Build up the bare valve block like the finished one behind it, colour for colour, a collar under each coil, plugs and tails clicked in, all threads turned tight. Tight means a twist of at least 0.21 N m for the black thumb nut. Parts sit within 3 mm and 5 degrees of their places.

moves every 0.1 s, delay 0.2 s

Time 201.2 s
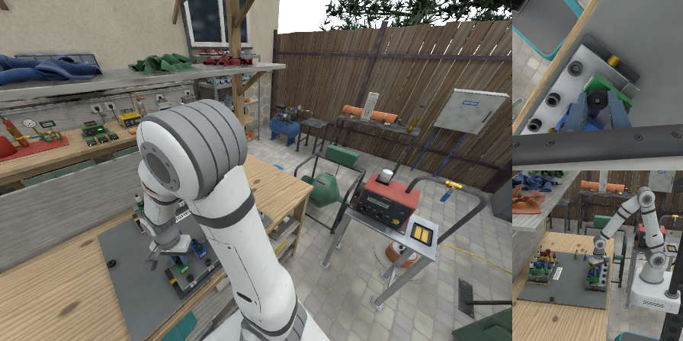C535 R433654327501600500403501525026e481523295

R499500500500562500500
R499500501500562501500
R498500501500563501500
R498500501500563501500
R498500501501562500500
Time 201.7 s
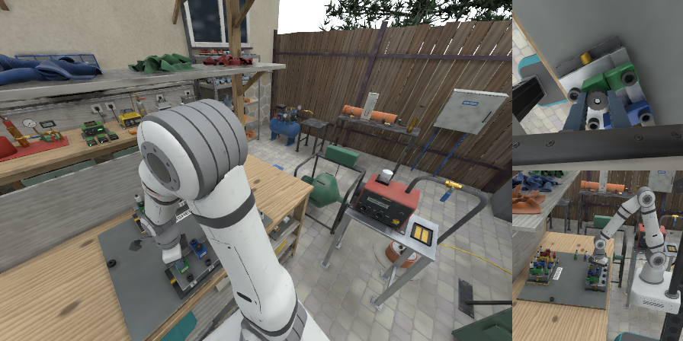C535 R433654327501600500481501598026e481523296

R498500502501562500500
R498500502501563501500
R498500502501563501500
R498500503501563501500
R499500503501562501500
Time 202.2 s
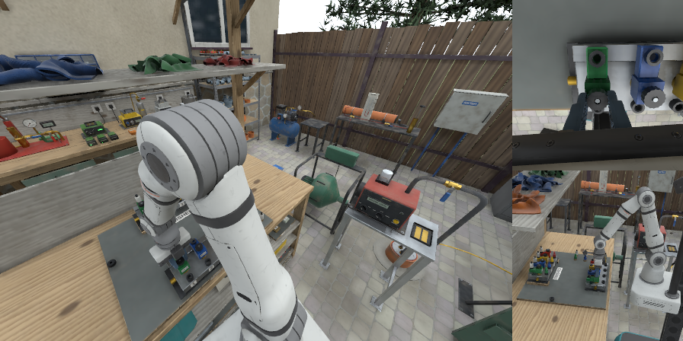C535 R433654327501600499580500560026e481523296

R499500503501562501500
R499500503501563500500
R500500503501563500500
R500500503501562500500
R500500503501562500500
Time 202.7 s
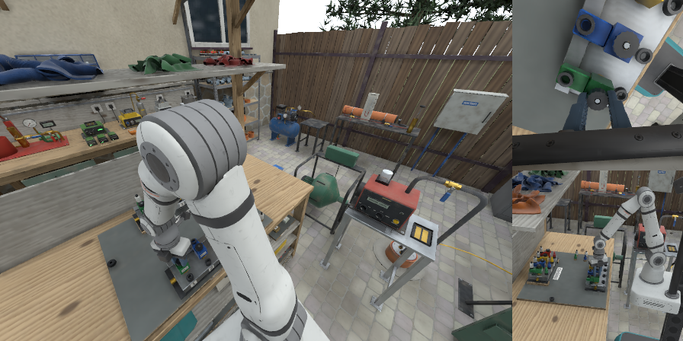C535 R432654327501600499589499454026e481523296

R500500503501563500500
R501500502501563500500
R501500502501562500500
R501500502501558500510
R501500502501538500509
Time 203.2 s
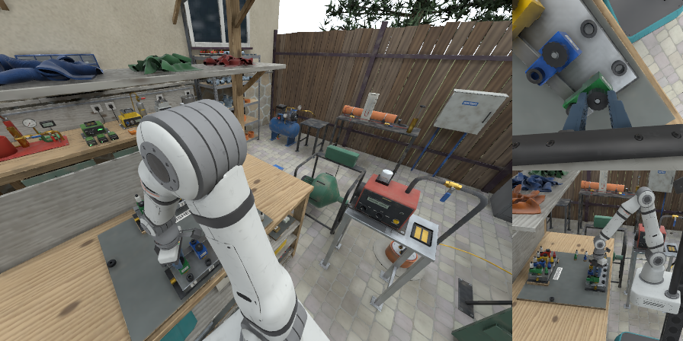C535 R432654327500600499508499400026e481523296

hold
hold
R500500499500496500500
R500500499500475500500
R500500500500452500500
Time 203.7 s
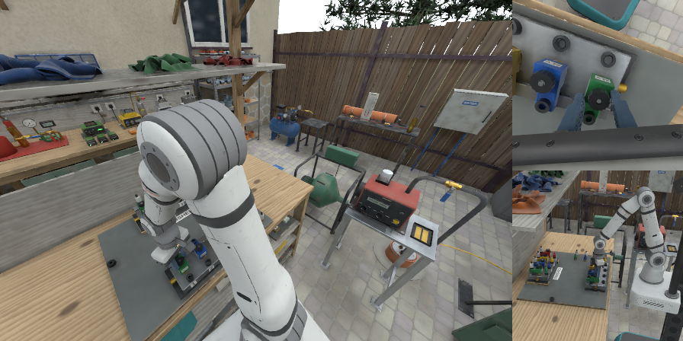C535 R432654327500600500466500406035e481523296

R500500500500440500500
R500500500500438500500
R500500500500438500500
R500500500500438499500
R500499500500438499500
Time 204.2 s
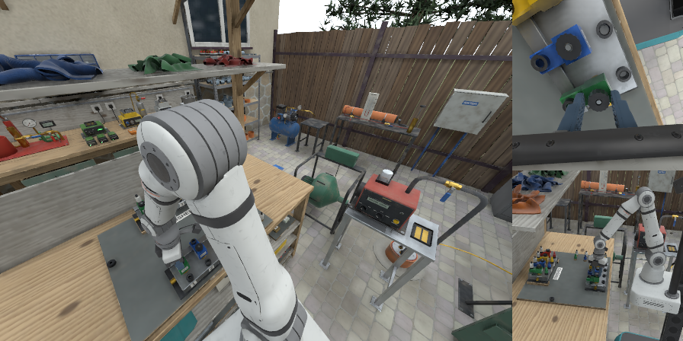C535 R432654327500600500560500420035e481523295

R500499500500437500500
R500500500500437500500
R501500500500438500500
R500500500500438500500
R500500500500438500500
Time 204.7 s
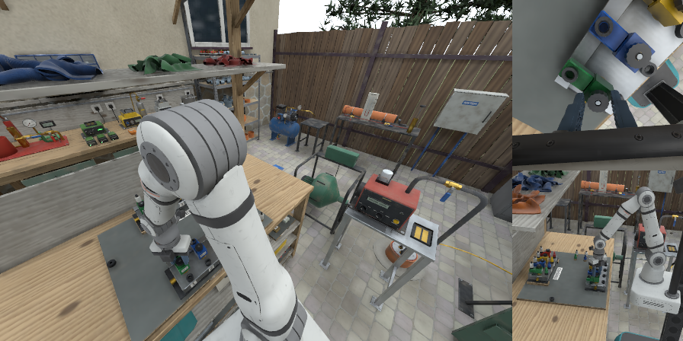C535 R432654327501600500598500520035e481523295

R500500500500438500500
R500500500500437500500
R500500500500437500500
R500500500501438499500
R500500500501438499500
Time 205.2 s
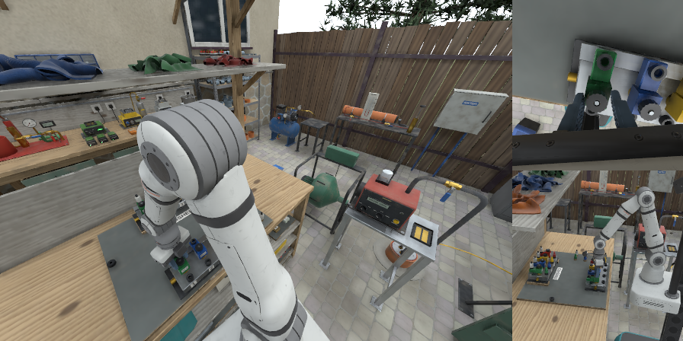C535 R432654327500600500535500594035e481523295

R500499500500437500500
R500499500500437500500
R500500500500438500500
R500500500500438500500
R500500500500438500500
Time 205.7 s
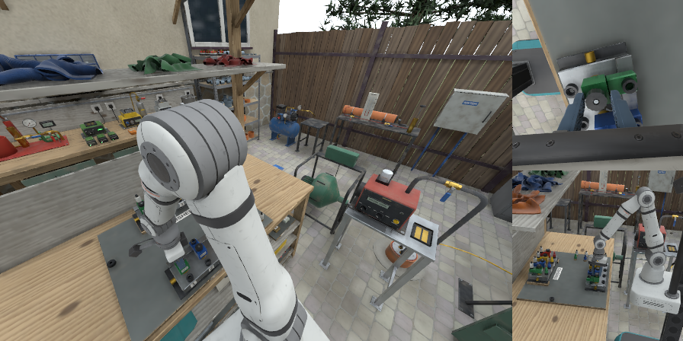C535 R432654327500600500424500564035e481523295

R501500500500438500500
R500500500500437500500
R500500500500437500500
R500500500501442500484
R500500500501463500500
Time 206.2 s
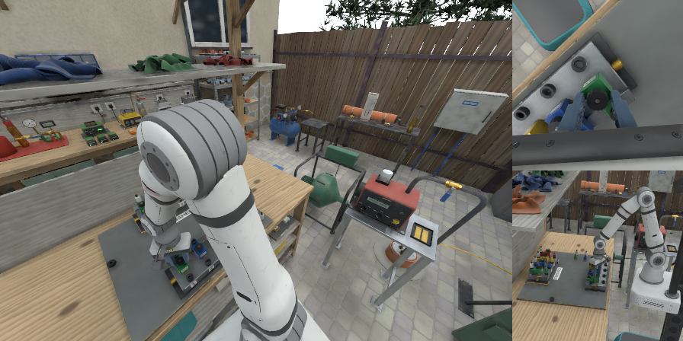C535 R432654327500600500409500459035e481523296

R500499500500485500500
hold
hold
hold
R501499500500525500500
R501500500500550500490
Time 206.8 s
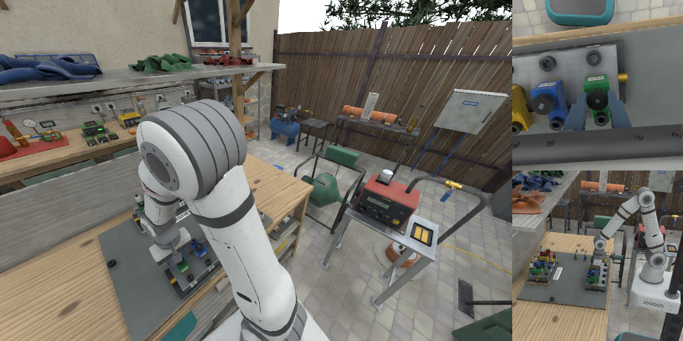C535 R432654327500600500428500431027e481523296

R501500500500562500500
R500500500500563500500
R500500500500563500500
R500500500500562501500
R499500500500562501500
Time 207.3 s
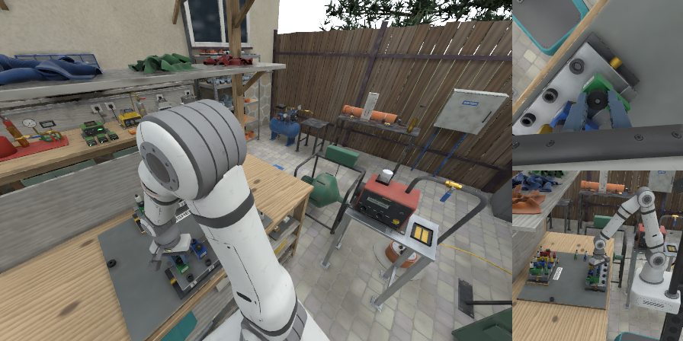C535 R433654327501600500401501514027e481523295

R499500500500563501500
R498500500500563501500
R498500501500562501500
R498500501500562501500
R498500501501563501500
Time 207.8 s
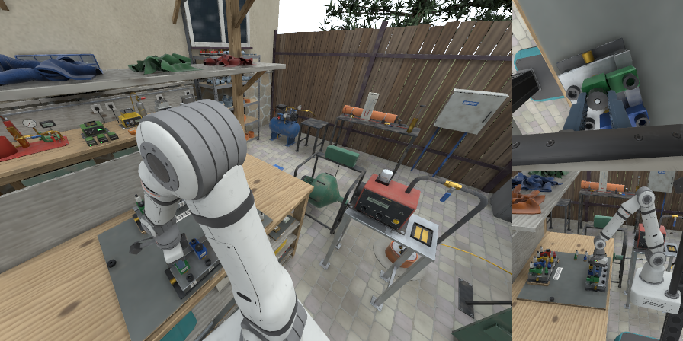C535 R433655327501600500470501595027e481523296

R498500502501563501500
R498500502501563501500
R498500502501562501500
R498500503501562500500
R499500503501563500500
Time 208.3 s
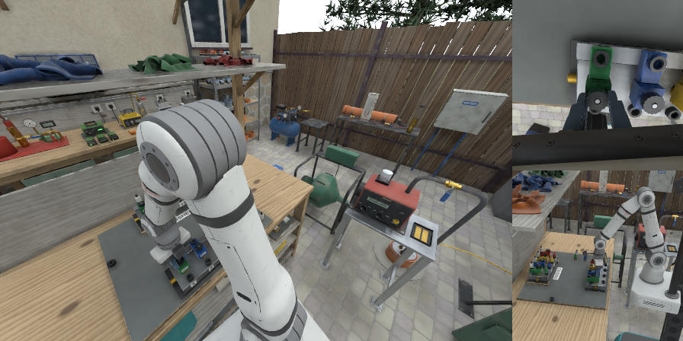C535 R433655327501600499573500569027e481523296

R499500503501563500500
R499500503501562500500
R500500503501562500500
R500500503501563500500
R500500503500563500500
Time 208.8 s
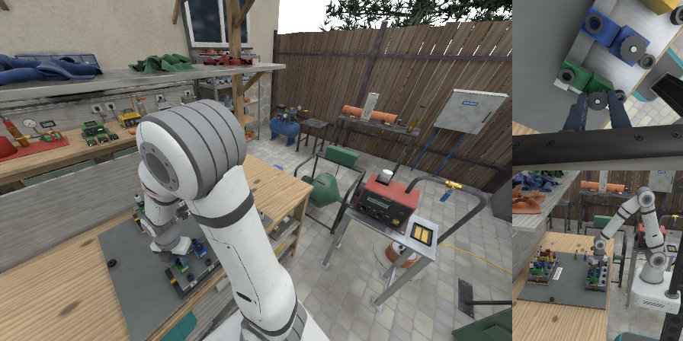C535 R432655327500600499594500465027e481523296

R501500503500562500500
R501500503500562500500
R501500502500563500500
R501500502500559500510
R501500502500538500508
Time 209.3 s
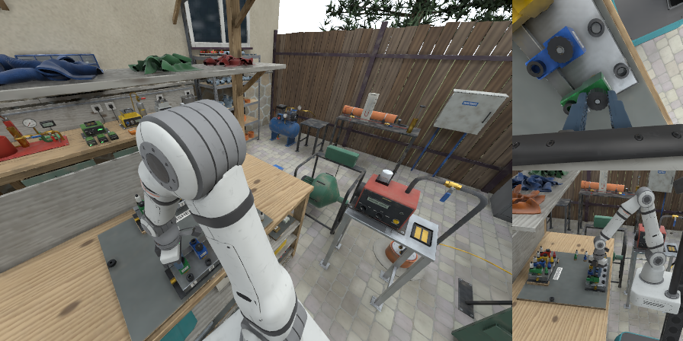C535 R432655327500600500509500400027e481523296

hold
hold
R500500500500496500500
R500499499500475500500
R500499500500452500500
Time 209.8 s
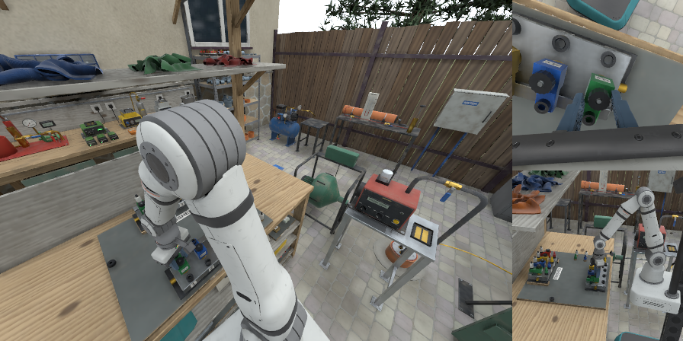C535 R432655327500600500465500406037e481523296

R500500500500440500500
R500500500500438499500
R500500500500438499500
R500500500500438500500
R500500500500437500500
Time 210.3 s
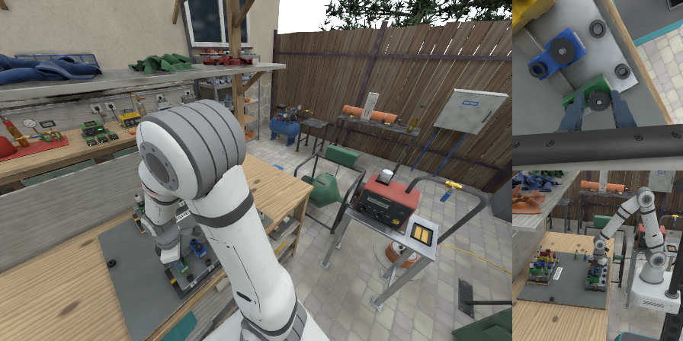C535 R432655327501600500551499414035e481523296

R501500500500437500500
R500500500500438500500
R500500500500438500500
R500499500500438500500
R500499500500437500500
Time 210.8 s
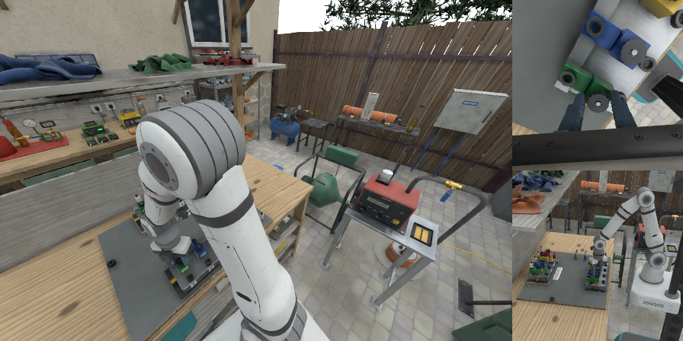C535 R432655327500600500600500508035e481523296

R500500500500437500500
R500500500500438499500
R500500500500438499500
R500500500500438500500
R500500500500437500500
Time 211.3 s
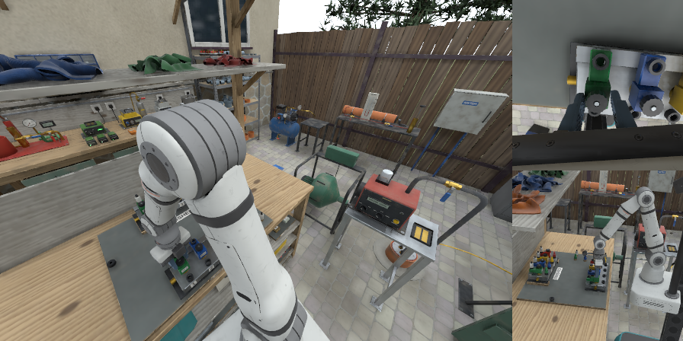C535 R432655327501600500536500593035e481523296

R501500500500437500500
R500500500500438500500
R500500500500438500500
R500499500501438500500
R500499500501437500500
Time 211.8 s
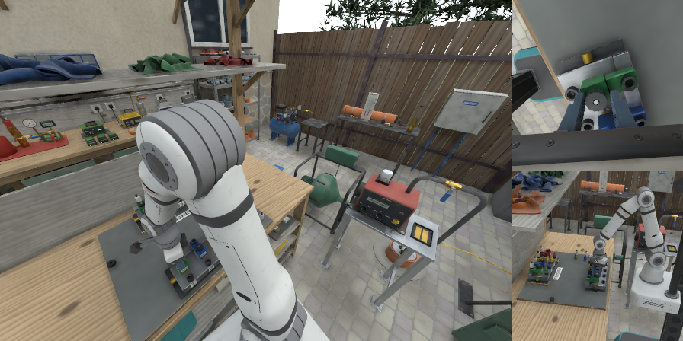C535 R432655327501600500440501580035e481523296

R500500499500437500500
R500500500500438500500
R500500500500438500500
R501500500500442500484
R501500500500462499500
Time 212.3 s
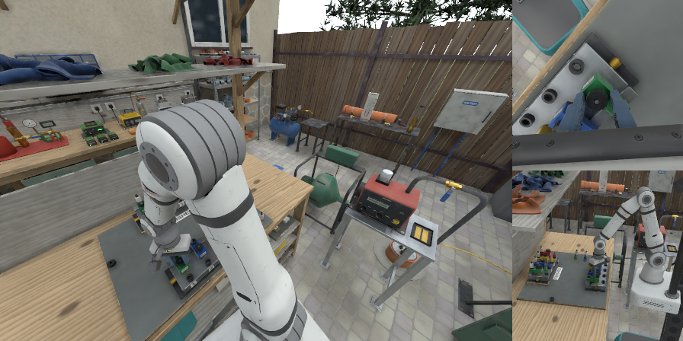C535 R432655327500600500405500470035e481523295

R500500500500485500500
hold
hold
hold
R501500500500501500493
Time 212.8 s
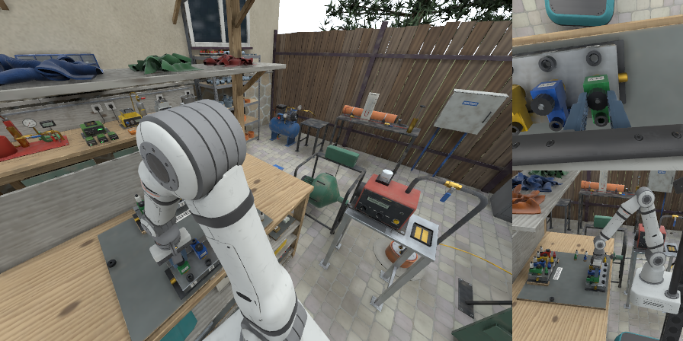C535 R432655327500600500428500431025e481523296

hold
R501500500500500500504
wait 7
R501500500500526500500
R501500500500551500500
R501500500500562500500
R500500500500562500500
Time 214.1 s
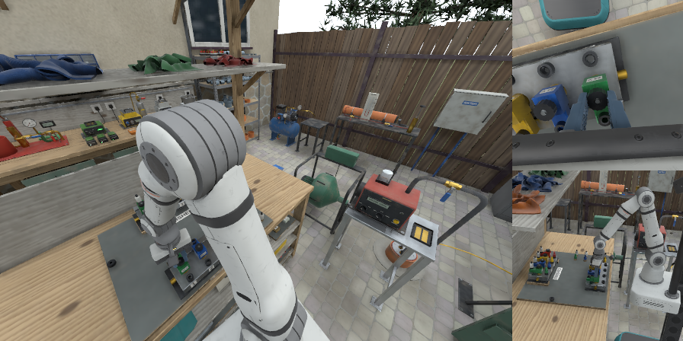C535 R432655327500600500408500460025e481523296

R500500500500562500500
R500500500500562501500
R499500500500562501500
R499500500500563501500
R498500500500563501500
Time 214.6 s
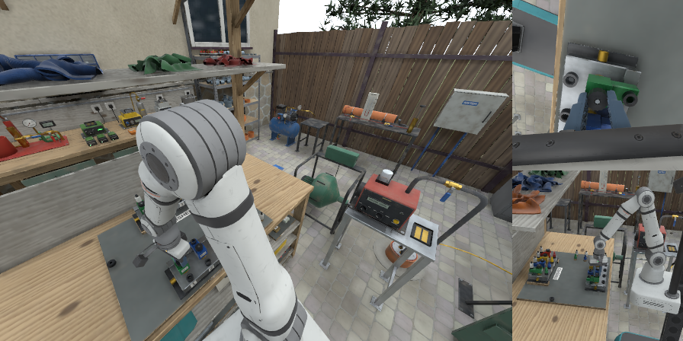C535 R433655327501600500423501564025e481523296

R498500501500563501500
R498500501500562501500
R498500501501562501500
R498500502501563501500
R498500502501563501500
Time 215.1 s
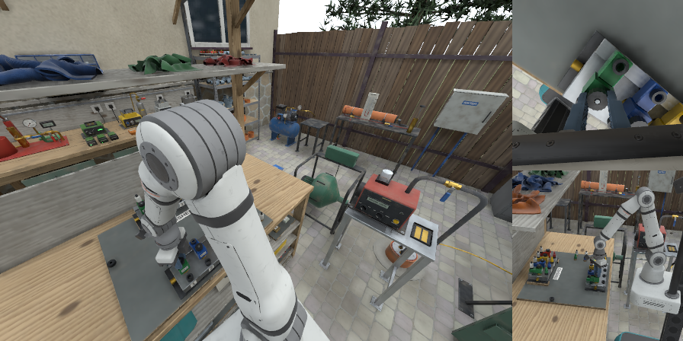C535 R433655327501600500525500597025e481523296

R498500502501563501500
R498500503501562500500
R499500503501562500500
R499500503501563500500
R499500503501563500500
